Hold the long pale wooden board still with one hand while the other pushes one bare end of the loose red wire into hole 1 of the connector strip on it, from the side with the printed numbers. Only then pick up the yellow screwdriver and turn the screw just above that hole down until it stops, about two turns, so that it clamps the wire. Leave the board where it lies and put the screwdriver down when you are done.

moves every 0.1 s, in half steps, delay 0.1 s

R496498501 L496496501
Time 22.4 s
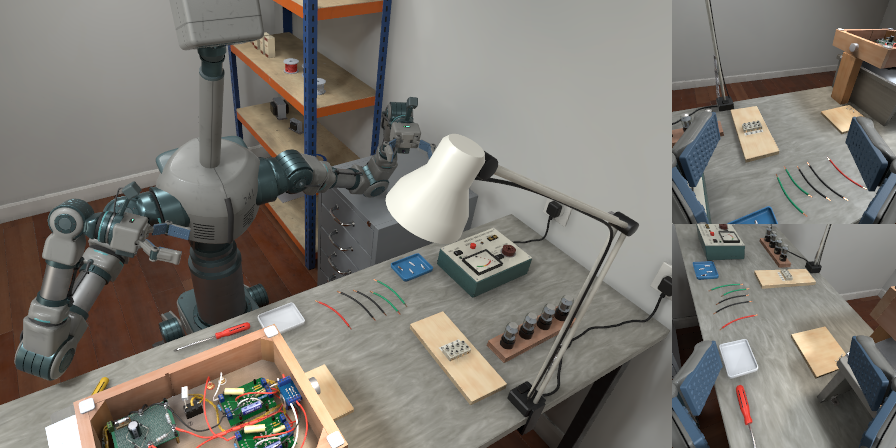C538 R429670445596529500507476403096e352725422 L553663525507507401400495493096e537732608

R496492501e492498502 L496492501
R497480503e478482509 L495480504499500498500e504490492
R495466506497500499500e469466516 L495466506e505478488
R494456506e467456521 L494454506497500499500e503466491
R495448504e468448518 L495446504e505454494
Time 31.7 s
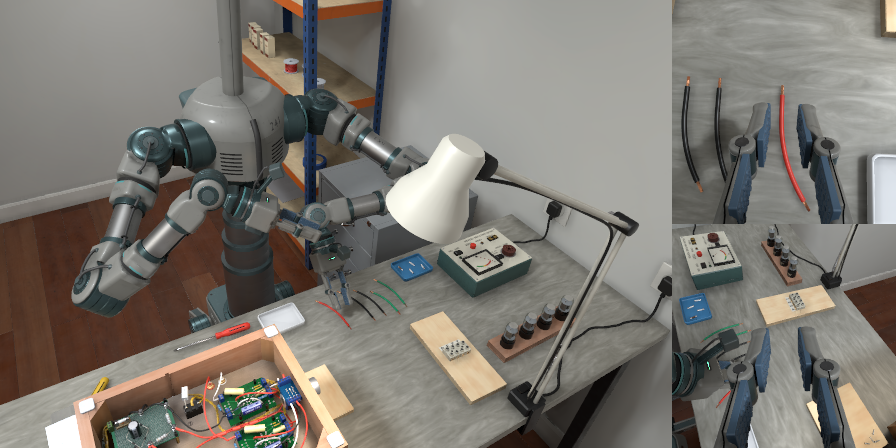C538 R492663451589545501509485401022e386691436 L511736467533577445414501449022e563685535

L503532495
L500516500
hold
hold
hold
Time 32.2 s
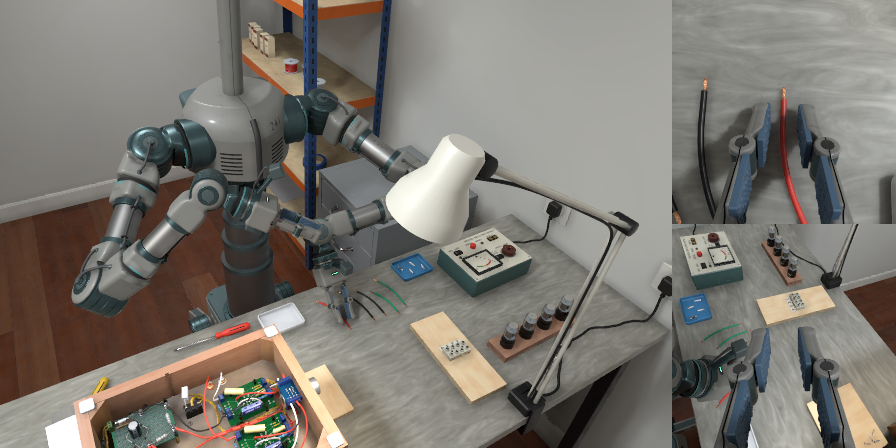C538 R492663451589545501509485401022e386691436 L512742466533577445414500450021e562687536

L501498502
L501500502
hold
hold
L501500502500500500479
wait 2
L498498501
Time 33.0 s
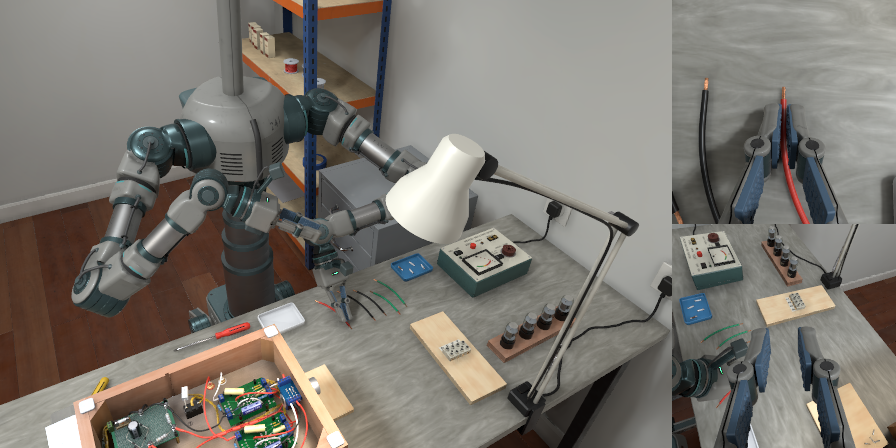C538 R492663451589545501509485401022e386691436 L512742466533576445414501450004e562687536

hold
hold
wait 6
L501486502
L501474502
L501458502
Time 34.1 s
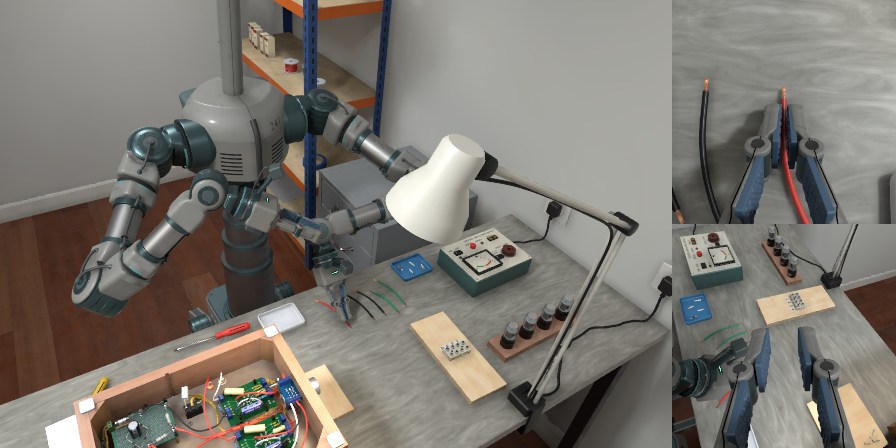C538 R492663451589545501509485401022e386691436 L512740466532577445413500450004e562686536

R501500504 L504452501
R515512502501500502500 L523456499
R532528501502500506500 L544468495e527466525
R553546502504502507500 L562482491500502500500
R570560501503504510500 L571494493500504500500
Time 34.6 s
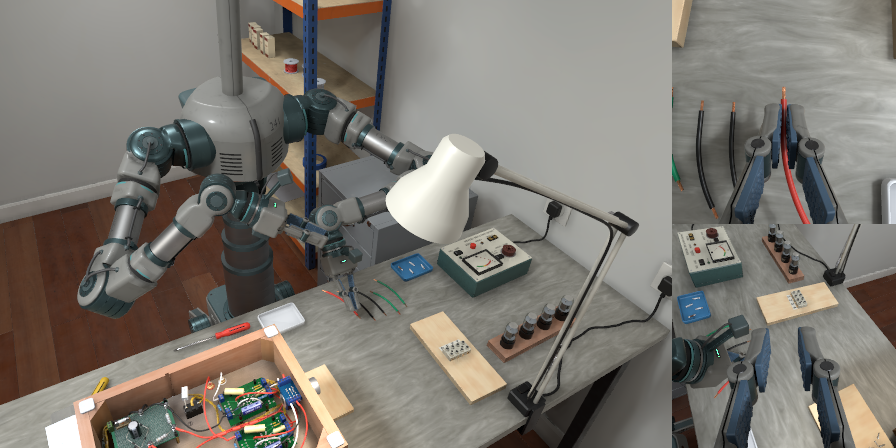C538 R499669451588548502509487401022e391693436 L520731465532577445413501450004e567678540

R578568501504502511500 L575498491
R580572500504500511500 L575498491498502501500
R580574502504500511500 L572496490498502501500
R578574503502502512500 L570496491500504500500e518476538
R578572501501502510500 L570496491
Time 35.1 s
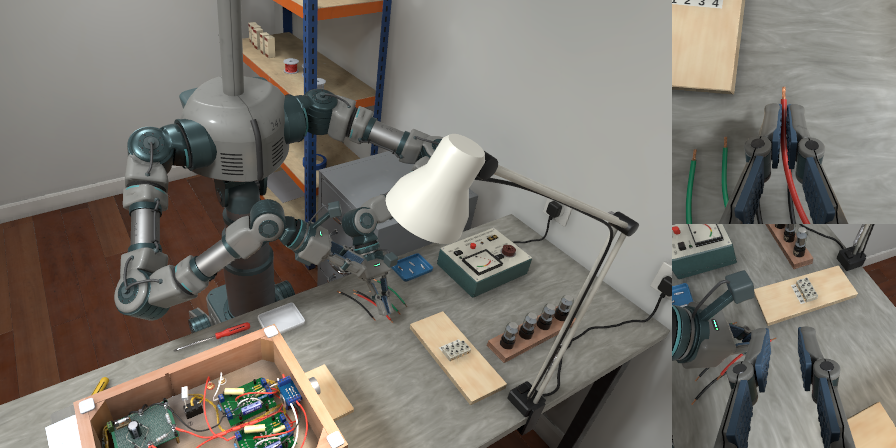C538 R520689451582557503509492401022e408699440 L541731462531577443412500453004e573674553

R577570499503502510500 L570496491500502500500
R577572499505504509500 L570496491
R577572499504504507500 L572496490498502501500
R577572497504504507500 L570496491498504501500
R577572497504504507500 L568496491
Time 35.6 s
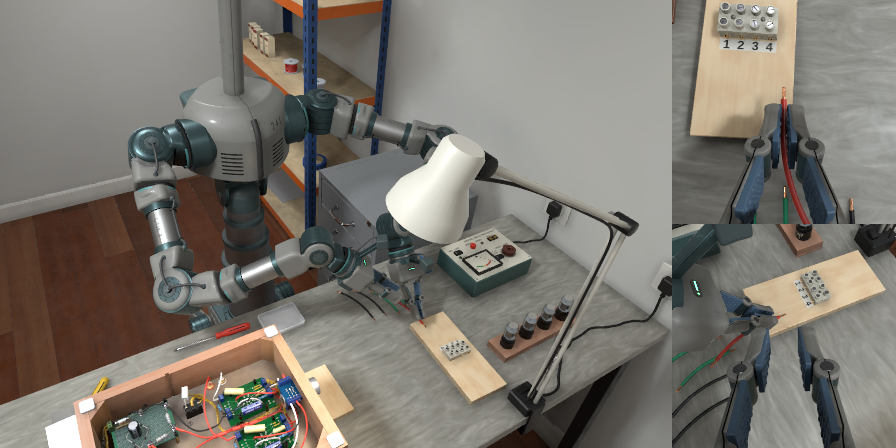C538 R542709450577564504508496400022e425702448 L560732459529577443411500455004e576670561

R574570496504504507500 L562496491499502498500
R568566498504506507500 L552496492e503486501
R556552497502506506500 L540496494e502488499
R537534499501504504500 L528496495500502500500
R518514498 L512496498
